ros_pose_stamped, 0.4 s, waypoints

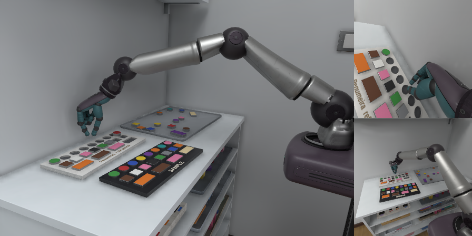R 723 333 60, 0 0 -100, 78 63 0, 0, tips 15 36 124, 16 56 126, 6 44 74, -10 40 66, -21 39 60. Base. Camera 36 931 362, 50 -83 -27, -85 -53 5
pose: {position: {x: 0.7233, y: 0.3328, z: 0.0601}, orientation: {x: -0.433, y: -0.901, z: 0.000, w: 0.001}}
gripper: {position: 0.0000}
thumb: {thumb_x: 0.0151, thumb_y: 0.0360, thumb_z: 0.1244}
index: {index_x: 0.0160, index_y: 0.0561, index_z: 0.1255}
middle: {middle_x: 0.0064, middle_y: 0.0435, middle_z: 0.0742}
ring: {ring_x: -0.0099, ring_y: 0.0403, ring_z: 0.0660}
little: {little_x: -0.0209, little_y: 0.0385, little_z: 0.0599}
base: {forward: 0.0000, left: 0.0000, turn_left: 0.000}

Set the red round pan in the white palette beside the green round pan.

pose: {position: {x: 0.7246, y: 0.3070, z: 0.0600}, orientation: {x: -0.433, y: -0.902, z: -0.001, w: 0.001}}
gripper: {position: 0.0231}
thumb: {thumb_x: 0.0152, thumb_y: 0.0199, thumb_z: 0.1243}
index: {index_x: 0.0156, index_y: 0.0732, index_z: 0.1256}
middle: {middle_x: 0.0063, middle_y: 0.0435, middle_z: 0.0747}
ring: {ring_x: -0.0099, ring_y: 0.0403, ring_z: 0.0662}
little: {little_x: -0.0206, little_y: 0.0386, little_z: 0.0600}
base: {forward: 0.0000, left: -0.0001, turn_left: 0.000}
